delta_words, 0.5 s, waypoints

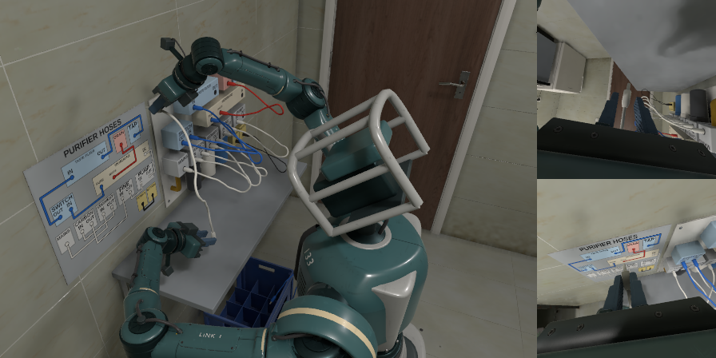R -264 394 897, -67 68 30, 40 -2 92, 13. L -169 793 874, 54 52 66, -73 -12 68, 28. Base. Camera 1763, 1 56 83, 100 -1 0

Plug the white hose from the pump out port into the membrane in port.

R right 0 close 13 L right 12 up 2 away 12 tipaway 0 B500500500
